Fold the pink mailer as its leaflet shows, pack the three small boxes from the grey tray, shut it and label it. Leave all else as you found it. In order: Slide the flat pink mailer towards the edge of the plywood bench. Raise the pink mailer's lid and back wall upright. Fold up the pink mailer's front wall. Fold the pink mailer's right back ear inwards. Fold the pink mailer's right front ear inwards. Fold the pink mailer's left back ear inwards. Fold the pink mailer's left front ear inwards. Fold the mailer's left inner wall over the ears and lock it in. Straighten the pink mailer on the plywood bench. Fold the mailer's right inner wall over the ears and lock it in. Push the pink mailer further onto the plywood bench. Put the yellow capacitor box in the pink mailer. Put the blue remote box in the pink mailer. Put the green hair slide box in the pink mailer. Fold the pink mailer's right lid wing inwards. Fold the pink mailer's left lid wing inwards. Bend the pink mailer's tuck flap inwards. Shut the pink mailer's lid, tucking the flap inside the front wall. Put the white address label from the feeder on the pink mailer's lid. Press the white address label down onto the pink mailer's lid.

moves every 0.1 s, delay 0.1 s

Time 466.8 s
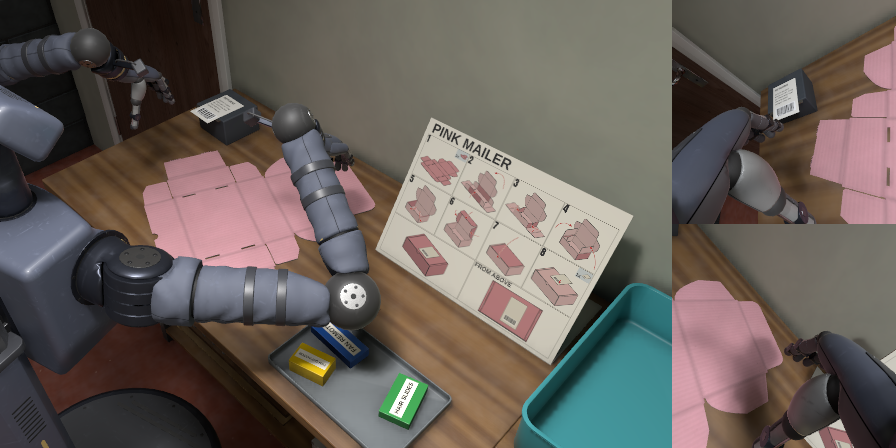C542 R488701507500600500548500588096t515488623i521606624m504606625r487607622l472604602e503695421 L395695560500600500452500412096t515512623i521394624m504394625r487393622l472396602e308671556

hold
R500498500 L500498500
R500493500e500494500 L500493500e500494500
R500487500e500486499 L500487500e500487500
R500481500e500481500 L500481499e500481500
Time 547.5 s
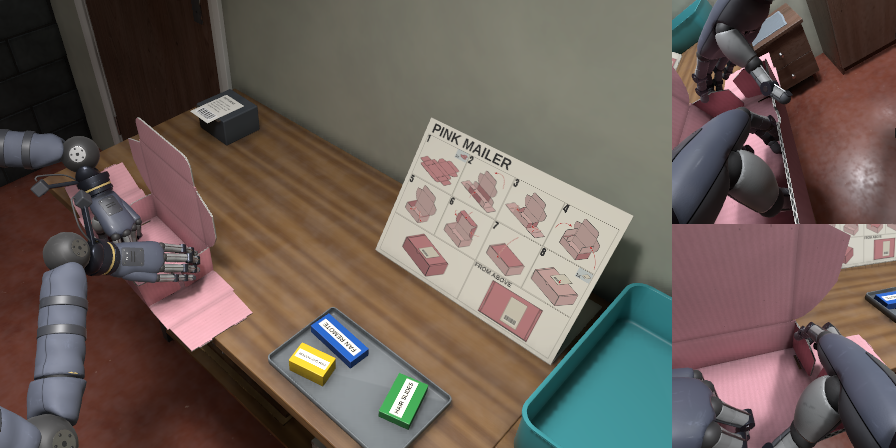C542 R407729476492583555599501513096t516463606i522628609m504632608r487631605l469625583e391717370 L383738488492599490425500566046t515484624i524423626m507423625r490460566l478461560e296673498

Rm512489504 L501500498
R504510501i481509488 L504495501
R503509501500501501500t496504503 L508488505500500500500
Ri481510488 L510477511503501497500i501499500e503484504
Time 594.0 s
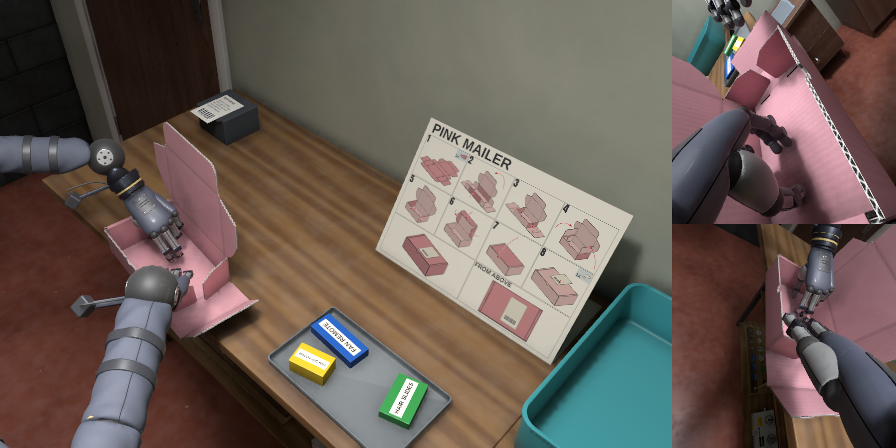C542 R423719428500600500477500597029t556604574i527643597m504653602r482644598l460623585e425675327 L407738495517598512432503573046t515484624i524422625m506423625r490460566l478461560e311674490

R526507478500494501500
R525506479500495501500 Li501496501
R525506479499495500500
R520505484499496500500e499493493
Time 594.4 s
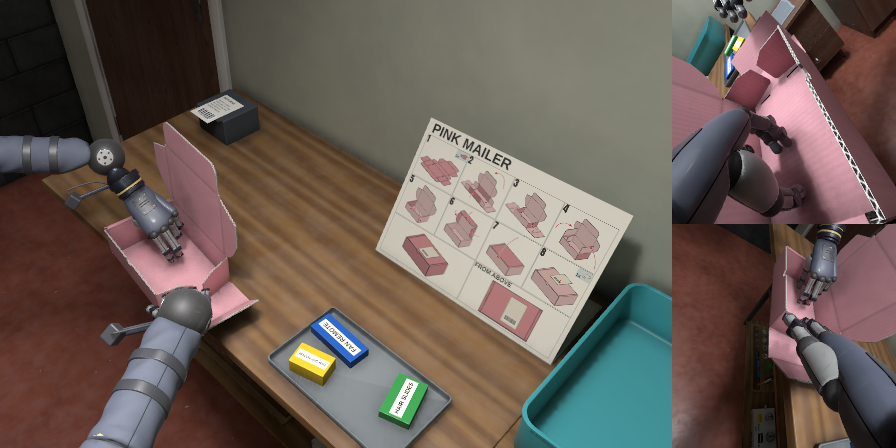C542 R434721418500600501468499595030t556604574i527644597m504653602r482644598l460623585e423672321 L407738495517598512432503573046t515484624i524423626m506423625r490460566l478461560e311674490

R510502493500498500500
Lt501502500
hold
Li501496500
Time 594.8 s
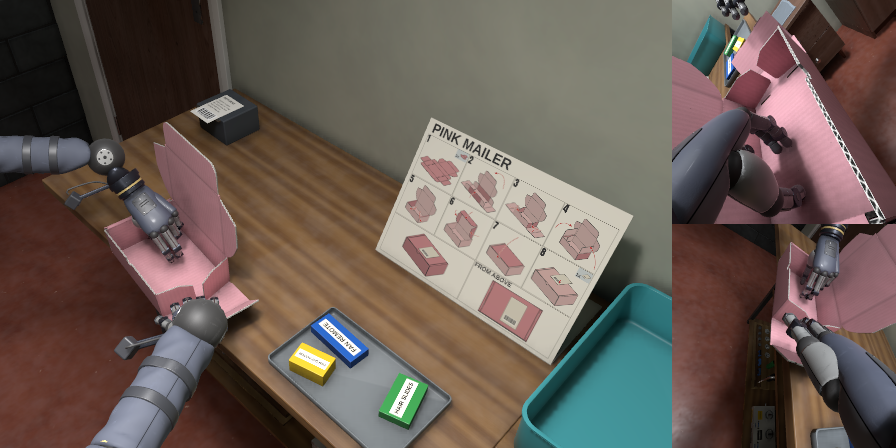C542 R438722414500600501465499594030t556604574i527644597m504653602r482644598l460623585e423670319 L407738495518598512432503573046t515484624i524423626m506423625r490460566l478461560e311674490

Rt503498501i500498502
Rt517485509i499490510m500494506r500492508l500499502
Rt522457527i498480518m501480515r502453523l502482514
Rt505428543i498473522m502463521r506410505l511438515
Rt464411542i498474517m502462516r507409466l517420486
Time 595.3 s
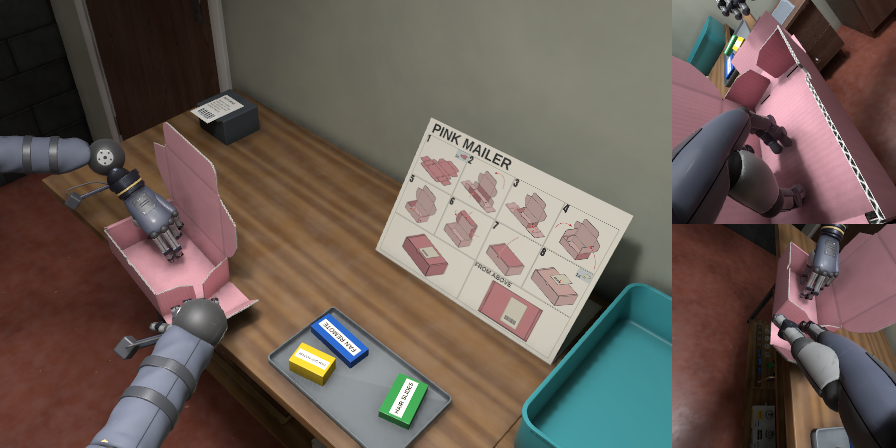C542 R438722414500600500465500594035t571590583i526634606m505646609r483631609l461619589e423670319 L407738495517598512431503573046t515484624i524423625m506423625r490460566l478461560e311674490

Rt440422525r505443449l514439460
Ri499490505m500487502l510476460
Rt473477497i500495502r501498488l505498481
Rt490492497r501500494l502500495
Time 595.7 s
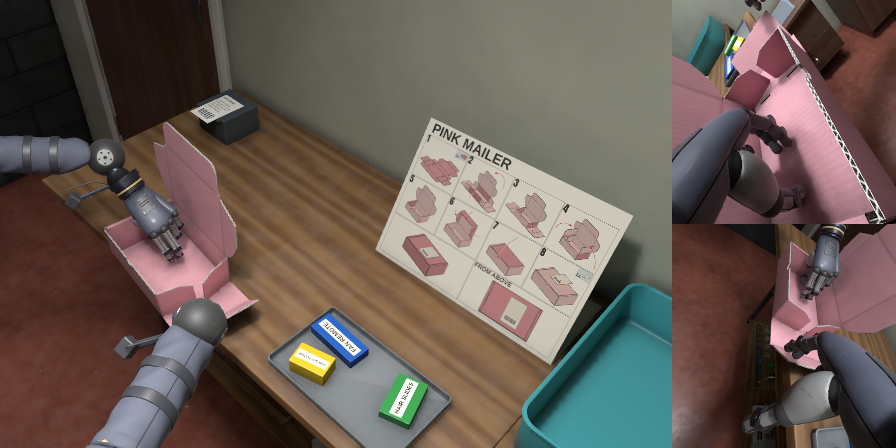C542 R438722414500600500465500594093t532502626i524610623m507609625r489540575l477539571e423670319 L407738495517598512432503573046t515484624i524423625m506423625r490460566l478461560e311674490

Rl501500498 Lt501501501
R499500505500509500500
R495498509501520500500t500499500
R492496511502525500500 Li501497501
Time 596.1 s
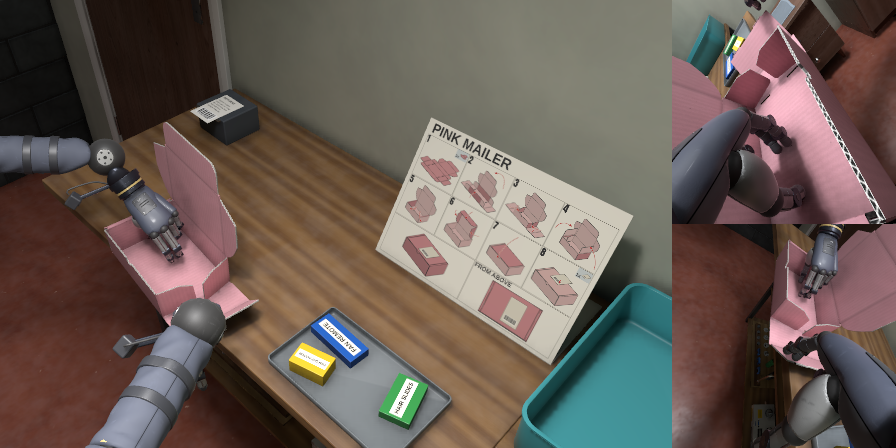C542 R438722415500600500467500594096t515488623i524606624m506606625r490540567l479539560e423670318 L407738495517598513431503573046t515484624i524422625m506423625r490460566l478461560e311674490

R491495512502527499500
R492495513502527499500
R492495513503527500500 Lt501502500
R492496513503527500500
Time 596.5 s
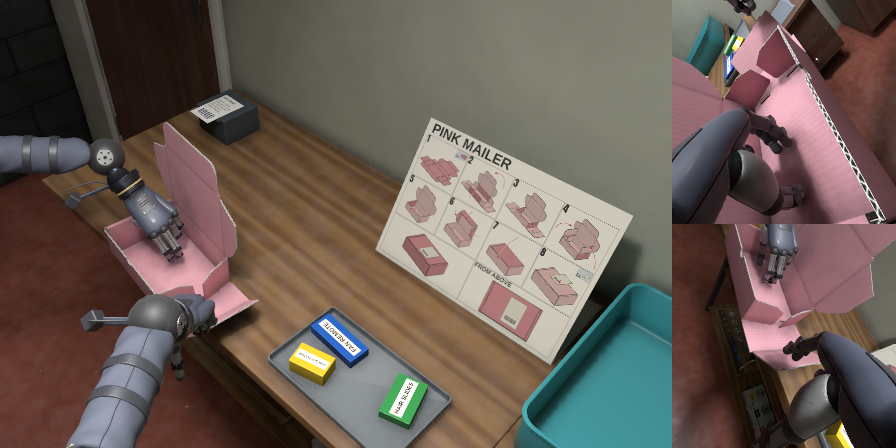C542 R434719420502600503509497600096t515487623i524606624m506606625r491540566l479539560e422668316 L407738495517598513431503573046t515484625i524423626m506423625r490460566l478461560e311674490

R492495513503527500500
R493495512502527500500
R493495512502526500500
R496497509502518500500
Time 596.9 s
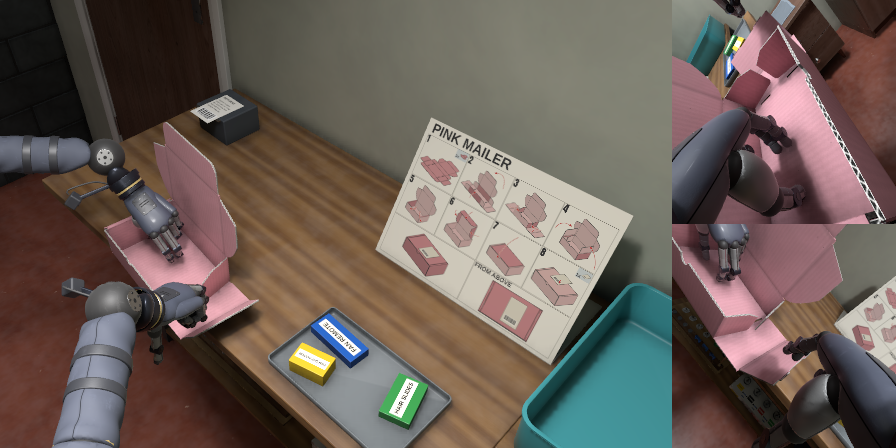C542 R430717425504600506547493588096t515487623i524606624m506606625r491540566l479539560e423673320 L407738495517598512432503573046t515484625i524423626m506423625r490460566l478461560e311674490

hold
hold
R501501501
hold
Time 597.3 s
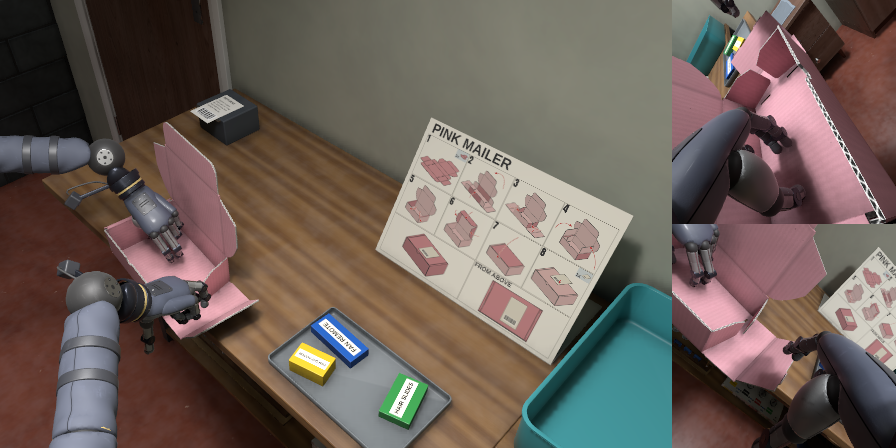C542 R429716427505600507560491579096t515487623i524606624m506606625r491540566l479539560e423677324 L407738495517598512432503573046t515484625i524423626m506423625r490460566l478461560e311674490

Lt501501500
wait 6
Li500497500
hold
hold
Lt502501500
hold
Li501497501
hold
hold
Lt502500501
hold
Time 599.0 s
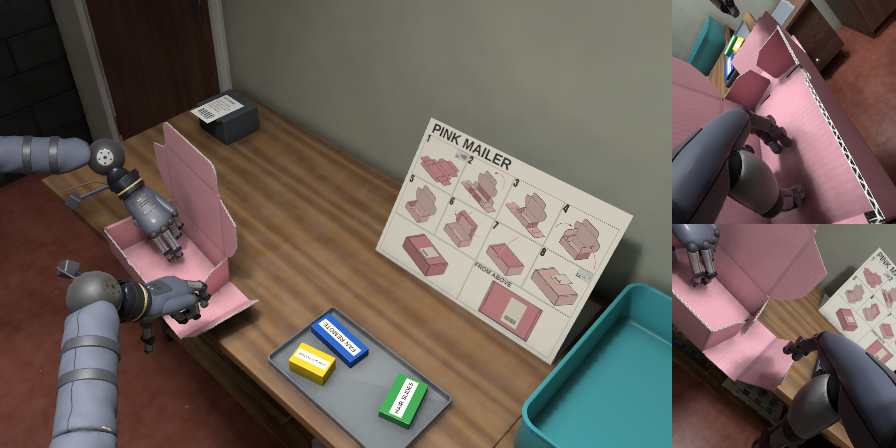C542 R428715427505600507560491579096t515487623i524606624m506606625r491540566l479539560e423677324 L407738495517598512432503573046t515484624i524422625m506423625r490460566l478461560e311674490

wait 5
Li501498500
hold
hold
R504503520501504501500t500510501i500489501m500491500
R506505540501508502500i500485501m500487500 Lt502501500
R507506548501509502500t500509501i500491500m500487500e503521551
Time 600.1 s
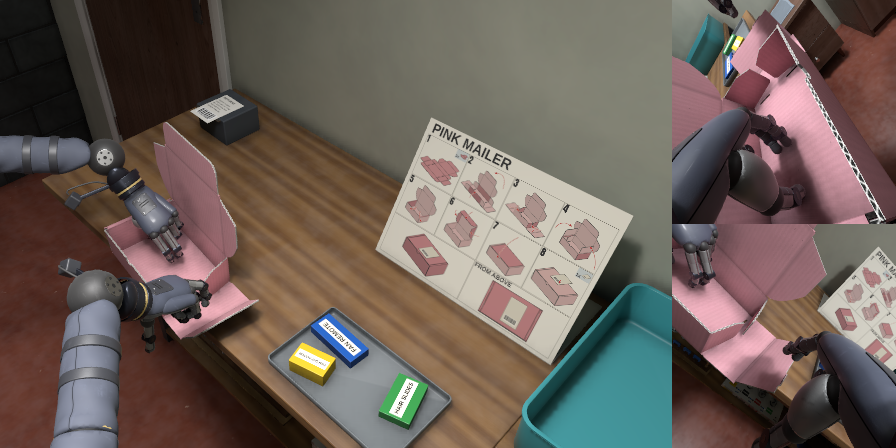C542 R429716429505600508562491578096t515489623i524603625m506604625r491540566l479539560e423679327 L407738495517598513431502573046t515484625i524422625m506423625r490460566l478461560e311674490

R506507547501509501500t500507500i500496500m500494500
R506512541501508501500t500506501i500498501 Lt502501500i501498501
R505518535501507502500t500513501i500493501m500496500r500501498l500500498
R503526524501506502500t500501500i500499500m500499500r499500500l500501500
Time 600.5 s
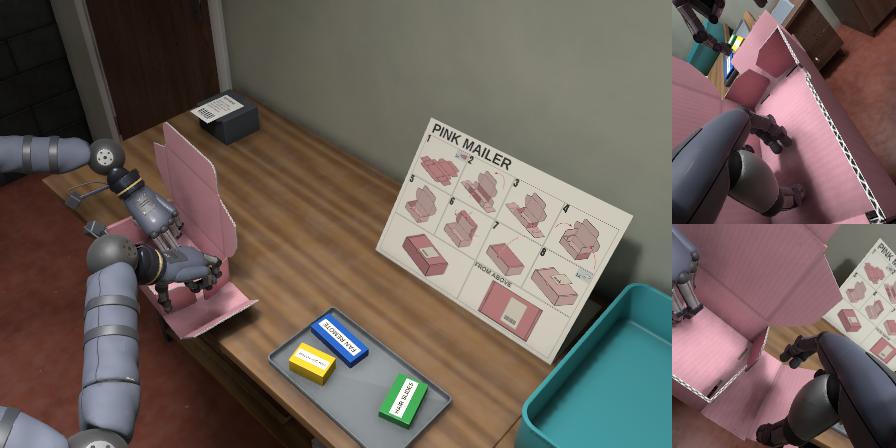C542 R431719449503600509572492569077t515501624i524592625m506592625r491540566l479539560e423687349 L407738495517598513432502573046t515484624i524422625m506423625r490460566l478461560e311674490

R501531516500505501500t500499500l500500501 Li501498501
R497529514498504501500r500500501l500500501
R493521518498502502500
R490513520499501503500 Lt502500500
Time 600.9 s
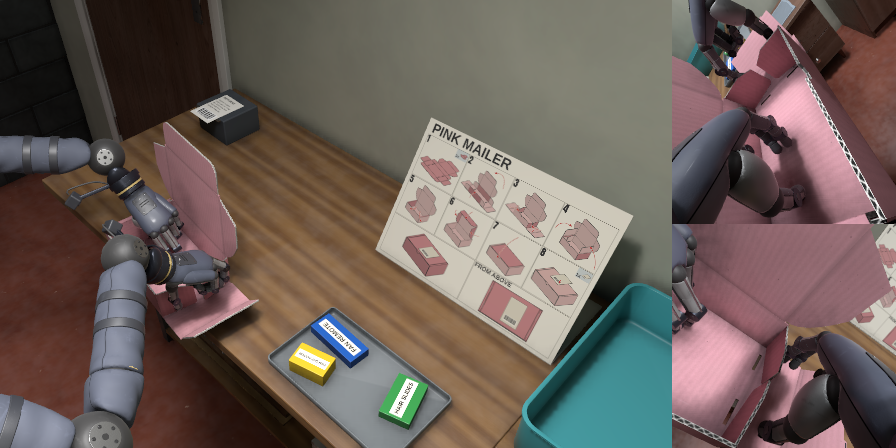C542 R431731457501600507577494563073t515503625i524591626m506591625r490540566l479539560e419694358 L407738495518598512432503573046t515484624i524423626m506423625r490460566l478461560e311674490

R489509520499501503500
R489507519499500503500
R489506519499500502500
R489504517499500502500e496499517 Lt502499500
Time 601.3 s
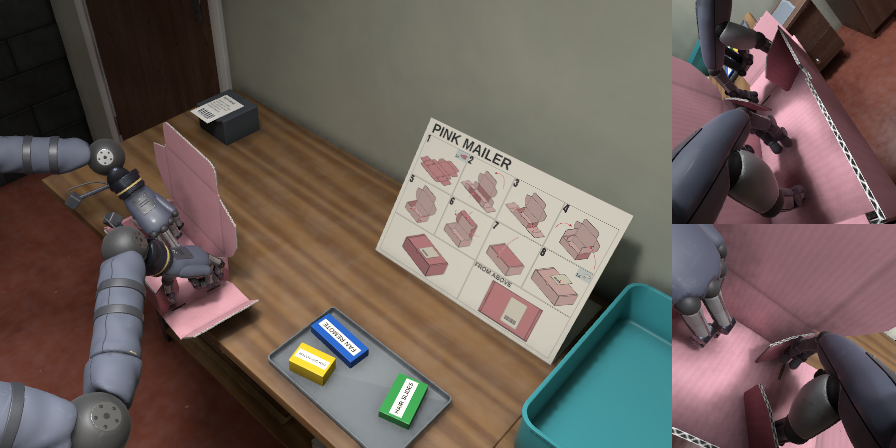C542 R426735465497600506578499562073t514503625i523591625m506591625r490540566l479539560e416696367 L407738495518598512432503573046t515484624i524423626m506423625r490460566l478461560e311674490

R490503515t501499500
R491503515499500501500 Li500497500
R491503513
R495502509t501499499m501501501
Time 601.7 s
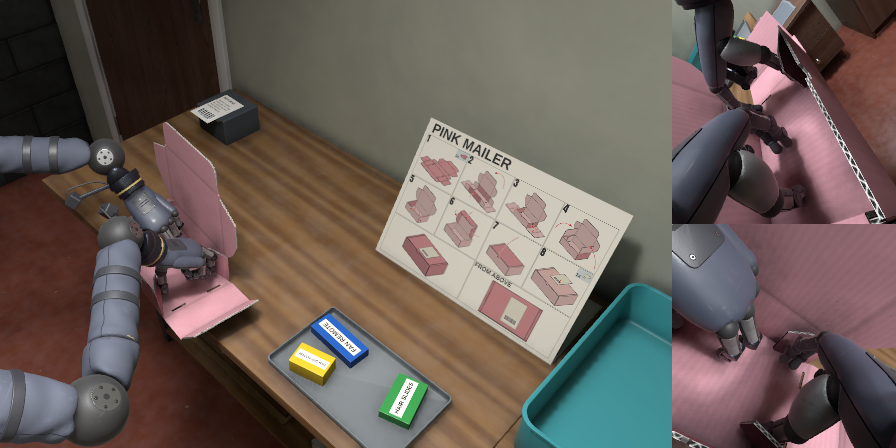C542 R422736471495600505578501562073t515503625i524591625m506591625r490540566l479539560e414696374 L407738495518598512432503573046t515484624i524423626m506423625r490460566l478461560e311674490

R500500503
R507492494500500499500 Lt502500501
R512482487501500497500
R511475484501498496500
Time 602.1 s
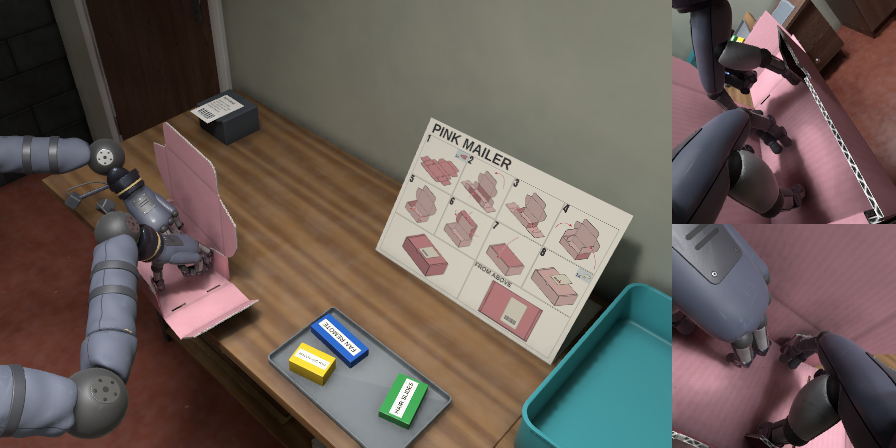C542 R421734473495600504578501562074t515502624i524591625m507592626r490540566l479539560e413696375 L407738495517598512432503573046t515484624i524422625m506423625r490460566l478461560e311674490

R508471482501497496500 Li501499501
R502471477501496495500m500500499
R495474469501494495500
R487483460500493496500t500499501e511491462
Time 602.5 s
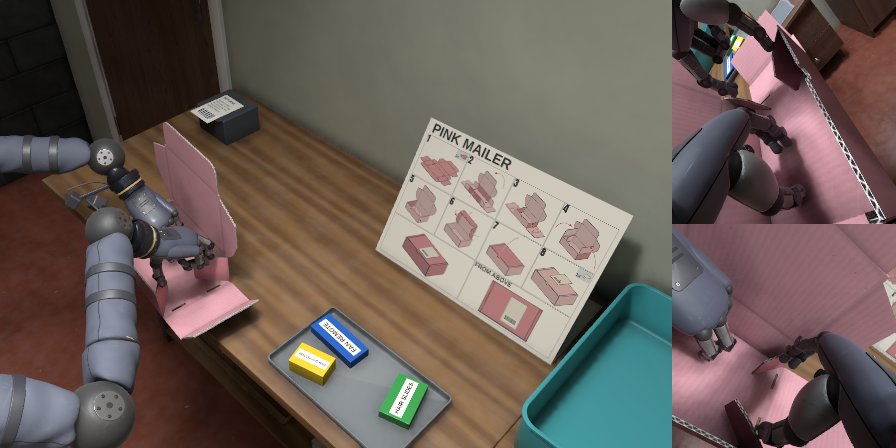C542 R424722464502600507575494565074t515503624i524591625m507592626r490540566l479539560e418692366 L407738495517598513432503573046t515484625i524423626m506423625r490460566l478461560e311674490

R482491454500493497500e509492456
R481500450500494498500e505493451 Lt502500500
R482506449500494499500t500501500
R484511448500495500500 Li500498500
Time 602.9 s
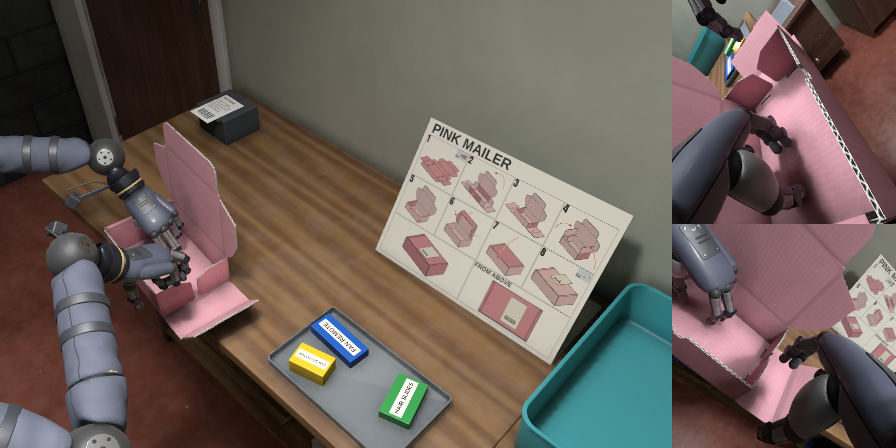C542 R417716447507599508569489572075t515501625i524591625m507592625r490540566l479539560e422689347 L407738495517598512432503573046t515484625i524423626m506423625r490460566l478461560e311674490

R487513452500495500500
R492509471
R498504491
hold
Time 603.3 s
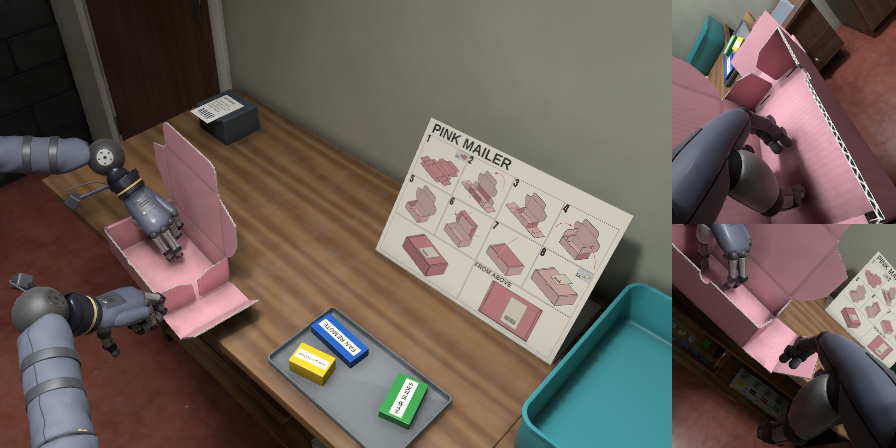C542 R411720425508599510563487577074t515502624i524591625m507592625r490540566l479539560e421684326 L407738495517598513432503573046t515484625i523423625m506423625r490460566l478461560e311674490

hold
Li501499500
hold
Rt504502501i500503499
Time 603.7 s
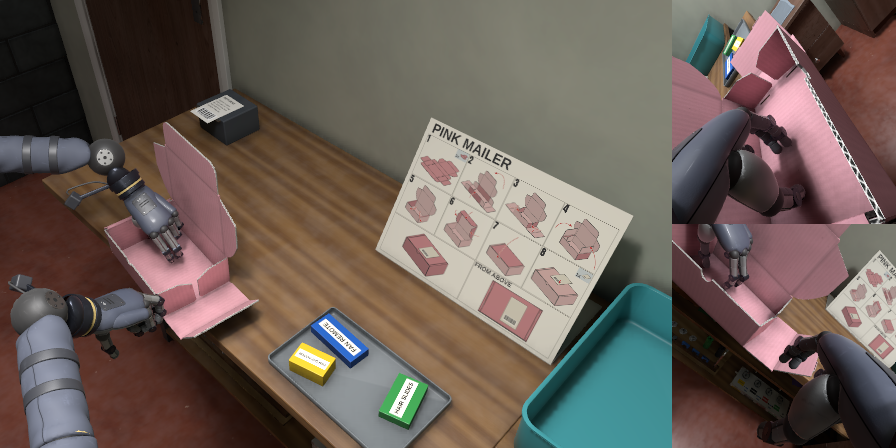C542 R410721425508599510563488577074t515502624i524591625m507592625r490540566l479539560e421684326 L407738495517598513432503573046t515484624i523422625m506423625r490460566l478461560e311674490

Rt531520499i501515497m499510501r500499505l500500501 Lt502500500
Rt553546487i502529490m499531497r498509534l499501516
Rt551569468i502540480m498545489r493551554l493522540
Rt518578454i502532480m498548478r493595532l483566536
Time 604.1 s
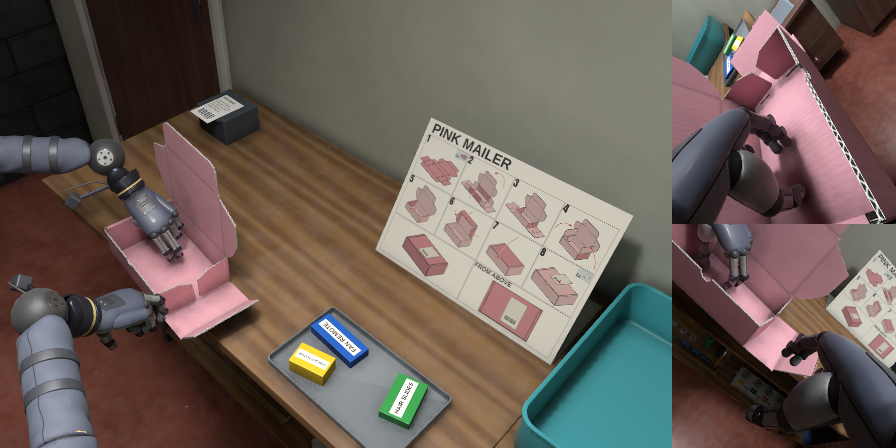C542 R410721425508599510563488577070t545519624i525606622m506603626r490539576l478538563e421684326 L407738495517598513432502573046t515484624i524422625m506423625r490460566l478461560e311674490

Rt489562460i501520485m499528484r494595497l481580509 Li501500501
Ri500509492m499512490r498559477l487561486
Rt487512493i500507493m500506494l496526484
Rt493503500r500505495l500507493
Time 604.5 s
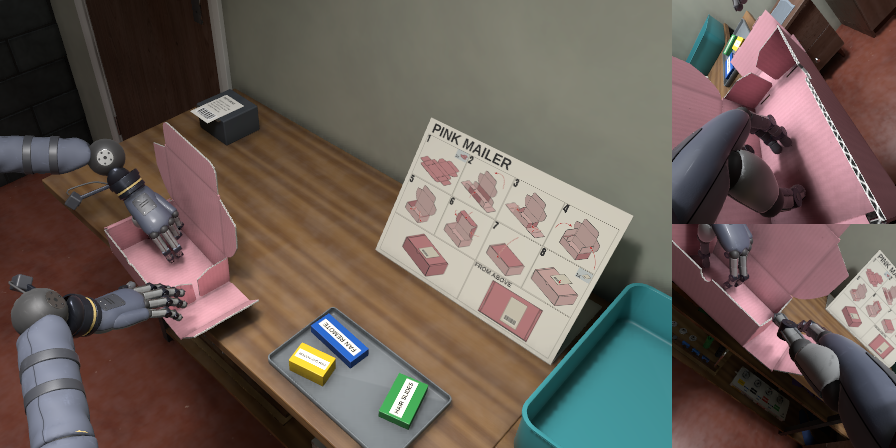C542 R411721425508599510563488577028t562601575i526639602m505649607r482640603l460615592e421684326 L407738495517598513432503573046t515484624i524423625m506423625r490460566l478461560e311674490

R496510496t497501500r500501498l500502498
R488526488r500500499 Lt502499500
R483538483501500499500r500499500l500501499
R483541483r500499500
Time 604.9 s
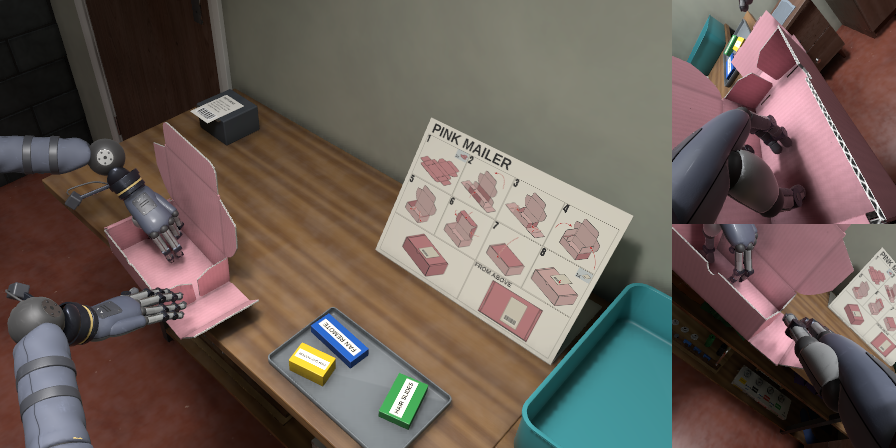C542 R409723424508599510563488577030t555604575i527643597m504653602r483643600l460622586e419685324 L407738495517598512432503573046t515484624i524423625m506423625r490460566l478461560e311674490

R488542489r500503496e489510490
R496543497e491512497
R503540505e492514503
R508534511e494514507 Li500499501
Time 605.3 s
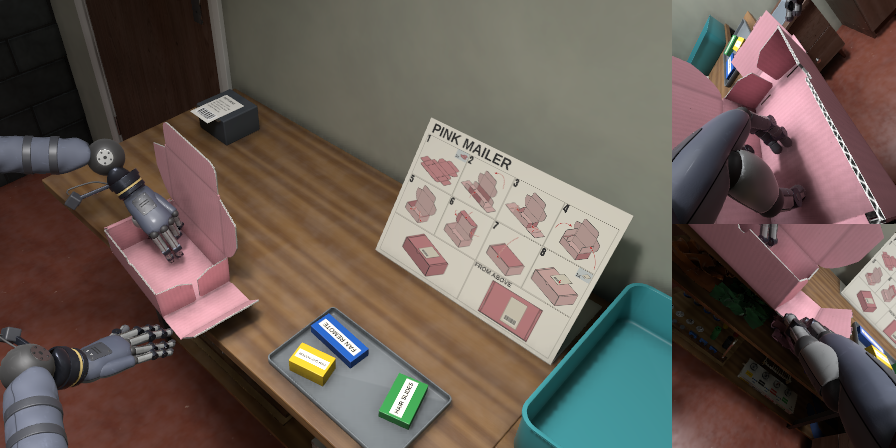C542 R403743418509599511563486577029t555604574i527643597m504653602r483641602l460623585e414690319 L407738495518598512432503573046t515484624i524423625m506423625r490460566l478461560e311674490

R512526514e497512510
R513518515
R512511515
R511504514 Lt502498500
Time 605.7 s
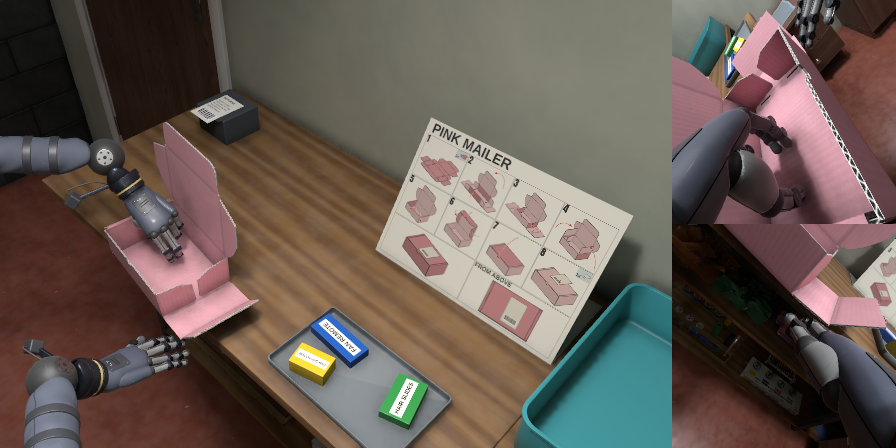C542 R406755422509599510563487577029t555604574i527643597m504653602r483642602l460623585e412695323 L407738495518598512432503573046t515484624i524423626m506423625r490460566l478461560e311674490

R510496508500499500500
R507486502500498500500 Li501498500
R506480498499495501500
R507478496498492502500 Lt502498501
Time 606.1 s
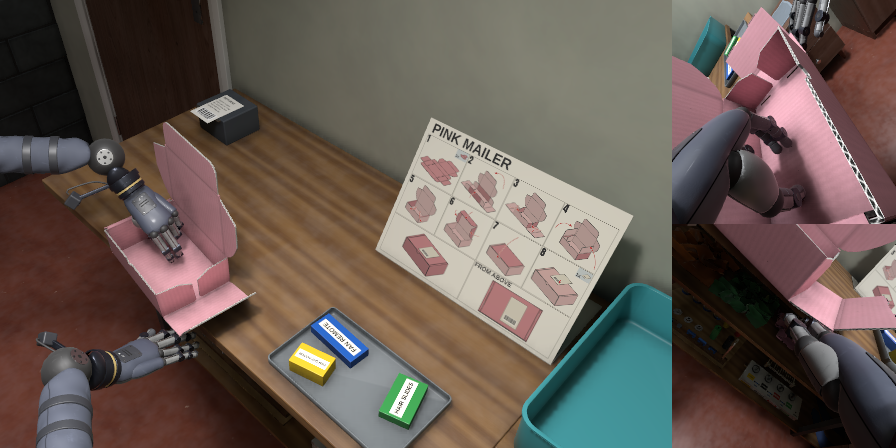C542 R410753426508599510562487578029t555604574i527643597m505653603r483642602l460623585e414695325 L407738495518598512432503573046t515484624i524423626m506423625r490460566l478461560e311674490

R509478496497489502500
R510479497496486502500i500503496
R511480498496484502500i500504495
R511482498496483502500 Li501500500
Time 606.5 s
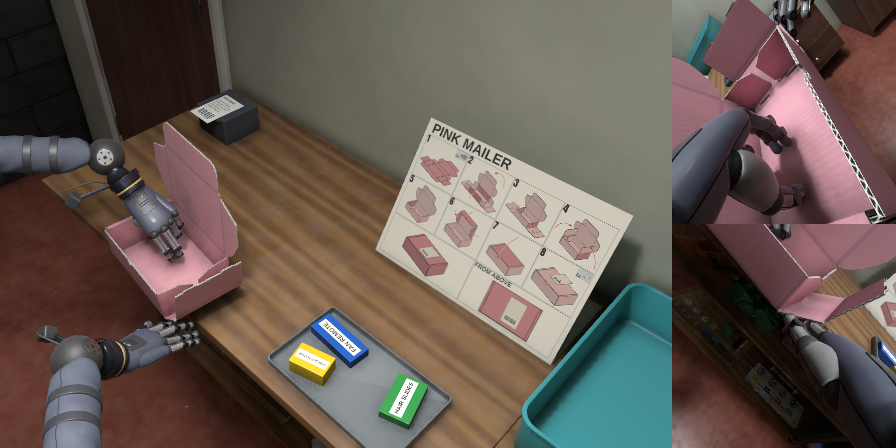C542 R413746424505600507551492586028t555604574i526640600m505653602r483642602l460623585e419684322 L407738495517598513431502573045t515483625i524422626m506423625r490460566l478461560e311674490

R511484500497482502500i501505495 Lt501500500
R510486502498482502500i502504495
R511488503499482501500
R510490505499482500500i502503496
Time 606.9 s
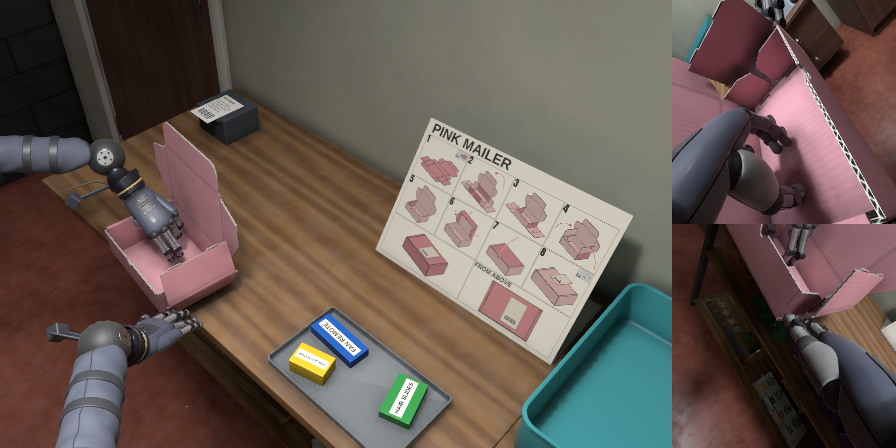C542 R417738422501600501524499597029t555604574i525643597m505653602r483642602l460623585e422675320 L407738495517598513431502573046t515483625i524422625m506423625r490460566l478461560e311674490

R509492506499482500500
R509493508499482501500i503502498 Lt501500499
R508494511500482501500i503502498e506496513
R506495514500482500500
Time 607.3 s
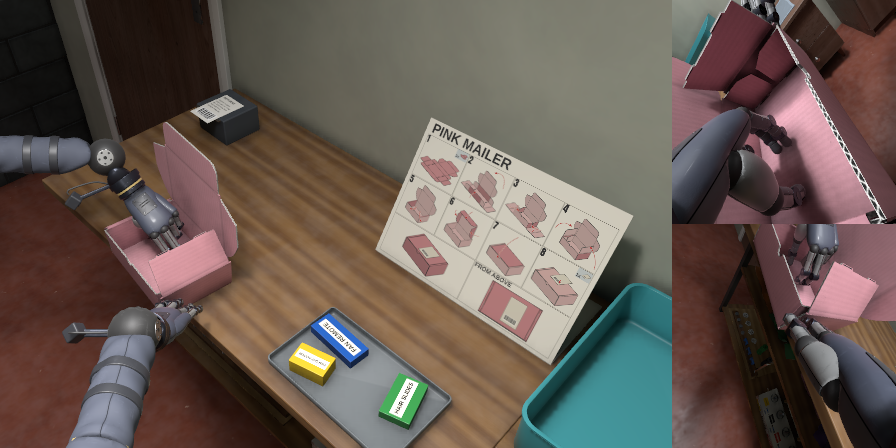C542 R421734424500600500501500600030t555604574i526644596m505653602r483642602l460623585e424671322 L407738495517598513431502573046t515483625i524422625m506423625r490460566l478461560e311674490

R504496513500486500500 Lt501499500
R500499508500493500500
R504501500500496500500i503505494
R512503492500495500500
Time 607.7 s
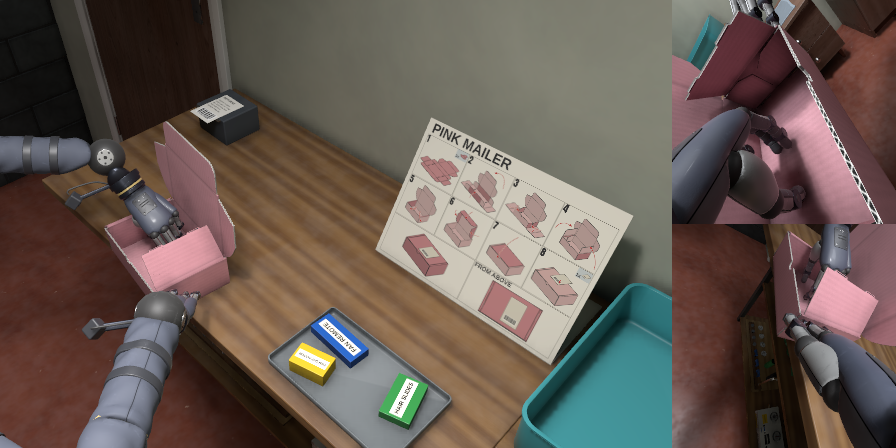C542 R424732428500600500479500598028t555604574i527642599m504652603r483642602l460623585e426671327 L407738495517598513431503573046t515485624i523425625m506423625r490460566l478461560e311674490

R519504486500493500500 Lt502498501i501496501
R522503482500493500500i501502497 Lt502498501i501496501
R523501481500494500500i500501498
R524498481499494500500i499501498 Li501495501
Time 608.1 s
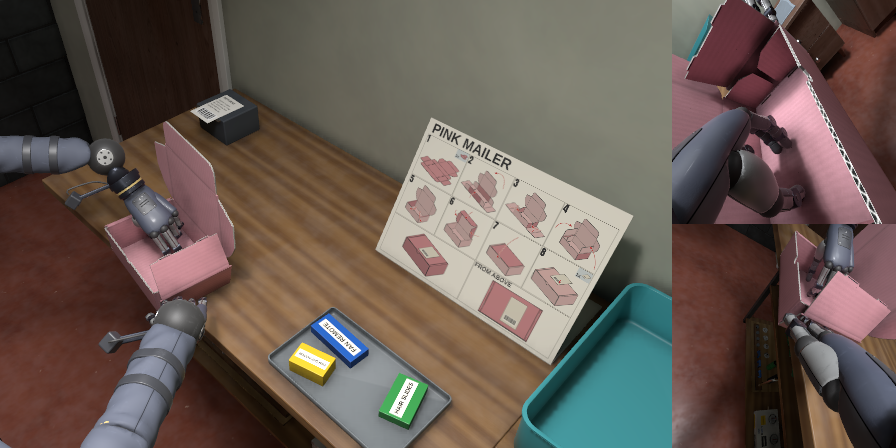C542 R430732423500600501470500595030t555604574i529645595m504653602r483642602l460623585e425670324 L407738495517598513431503573045t515484624i524425625m506423625r490460566l478461560e311674490

R525494484499495500500
R525489488500496500500i499501498
R520489493500497500500i499501498 Lt502499500i501495501
hold
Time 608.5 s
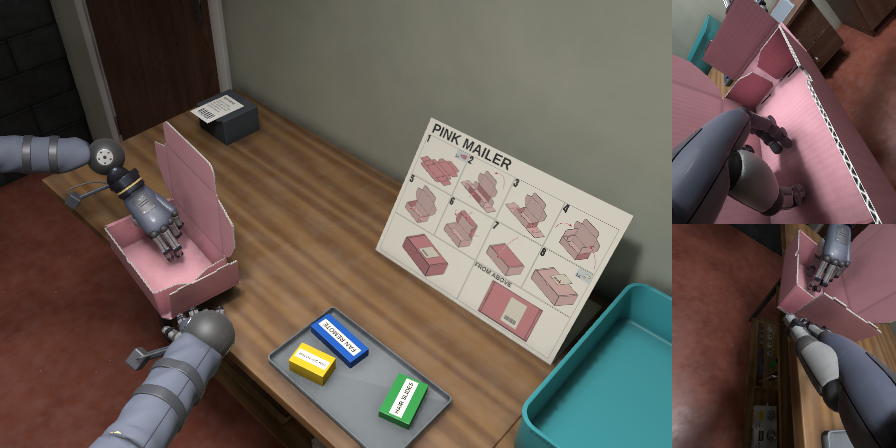C542 R440729416500600501463500593030t555604574i527644597m504653602r483642602l460623585e425668322 L407738495517598513431502573045t515483625i524424625m506423625r490460566l478461560e311674490

R503500501i500501498 Li501494501
Ri500501498
Ri500502497
Rt504498501i500501499 Li502493501
Rt519481511i500493507m500494506r500495504l500499502
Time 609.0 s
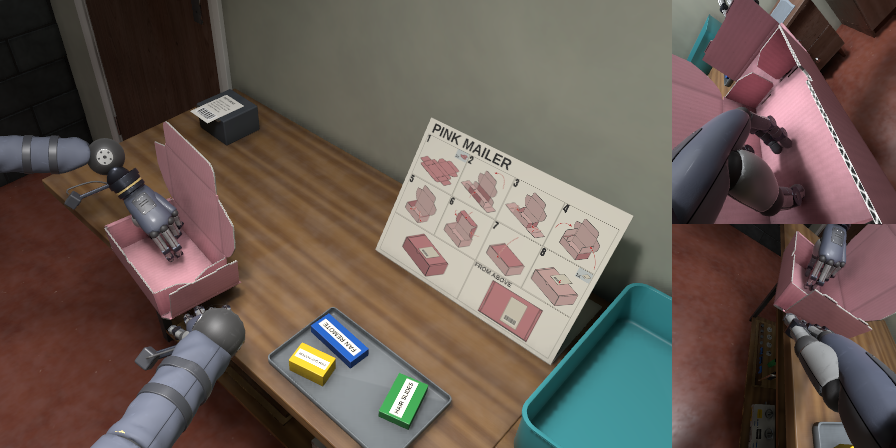C542 R443728415501600500462500592028t555604574i526641600m504653602r483642602l460623585e425668322 L407738495517598513432503573045t515483625i523424625m506423625r490460566l478461560e311674490

Rt521452530i498479518m501480516r502453519l502481514
Rt500424544i498469523m502463521r505411500l511438515 Lt502500500
Rt457409540i498476515m502462516r507409462l518420485
Rt441428523i499483509m501476508r505447445l514440462 Li501492501
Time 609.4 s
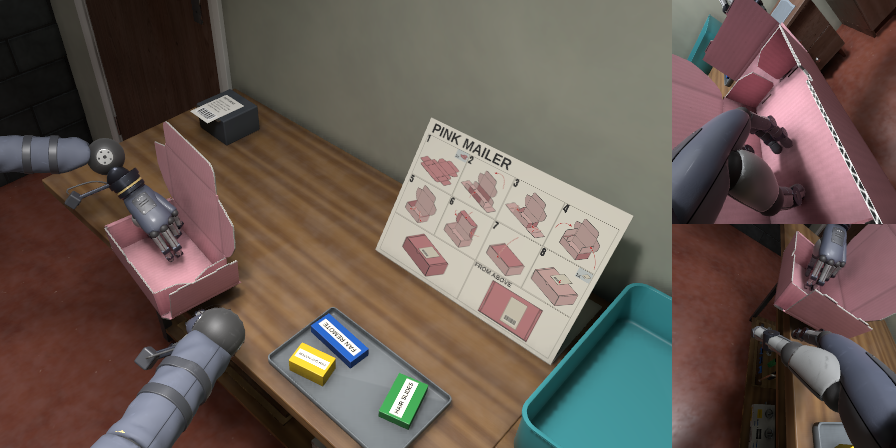C542 R443728415501600500462500592051t576563602i525623616m505633618r485593622l464600601e425668322 L407738495517598513431503573044t515483625i524424625m506423625r490460566l478461560e311674490

Rt457460506m500488502l511476460
Rt482480497
Rt491492498m500497500r500500496l502500494
Rt494501500i500495501m500496500l501500498 Li502491501
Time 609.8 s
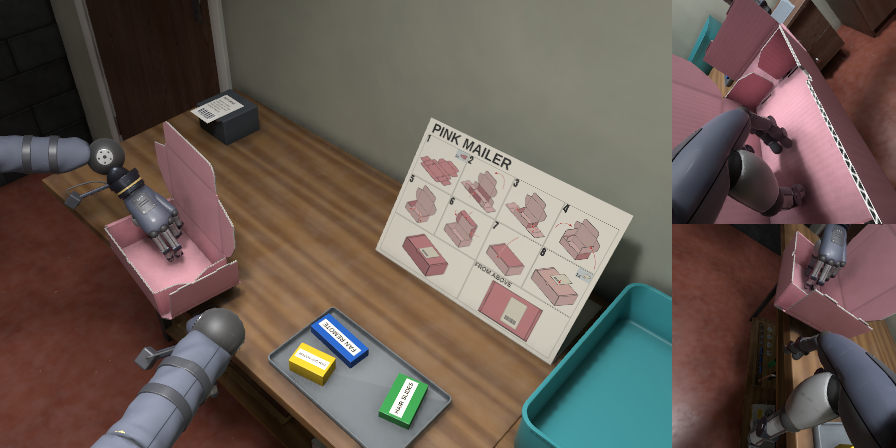C542 R443728415501600500462500592096t521492625i524606624m506607625r490540567l478539562e425668322 L407738495518598512432503573045t515483624i524424626m506423625r490460566l478461560e311674490

R502500510505499503500t495512501i500486501m500489500
R503499521512499506500t498511501i500485501m500488500 Lt502501500
R503499528516500507500t499511500i500488500m500488500 Li502491500
R504498529516500507500t500509499i500488500m500488500 Li502490500
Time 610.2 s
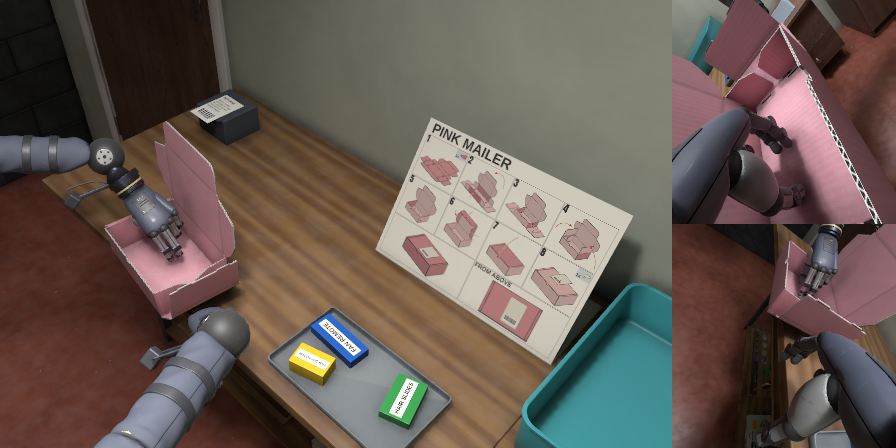C542 R443727418498600506461494592086t515497625i524596626m506600625r490540566l479539560e425670324 L407738495518598512432503573044t515483624i524424626m506423625r490460566l478461560e311674490

R503497529515499507500t500510500i500488500m500488500
R501497529515498506500t500512500i500490500m500488500e499515516 L499510499
R498497527511498503500t500505500i500495500m500495500
R495496525507497501500t500503500i500498500m500495500 Lt502502500i501491501
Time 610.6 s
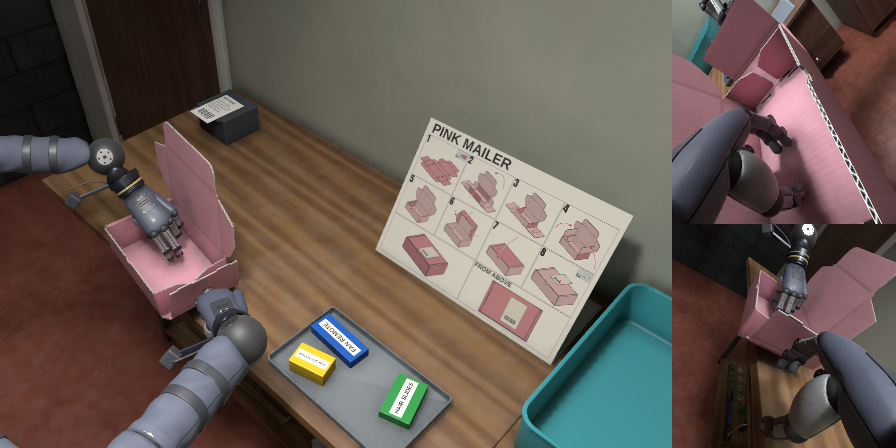C542 R443725433486594532462465586056t515510625i524579625m506583625r490540566l479539560e425677330 L407738496517598513431503573045t515483624i524422625m506423625r490460566l478461560e311674490

R493493524503496498500t500502500m500497500 Li501492501
R494491523500495495500t500501500i500499500m500499500
R494490522500494494500t501510499i500494499m500495499r500500499l500501499 Li501494501
R494490523500494493500t501519497i499490499m500491498r500500497l501500497 Li500495500
